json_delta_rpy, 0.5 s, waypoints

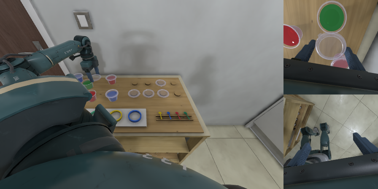R 281 -265 337, 0 0 -100, 0 -100 0, 110. L 269 679 94, -1 0 -100, 78 63 -1, 77. Base. Head 45 43. Camera 88 59 462, 52 52 -68, 71 -71 0

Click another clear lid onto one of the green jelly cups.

{"right": {"position": {"x": 0.2, "y": 0.4, "z": 0.1}}, "left": {"position": {"x": -48.7, "y": 40.1, "z": -4.0}, "rotation": {"roll": 0.2, "pitch": 0.1, "yaw": 0.0}, "grip": 0.68}, "base": {"forward": -0.1, "left": 0.1, "turn_left": 0.0}}
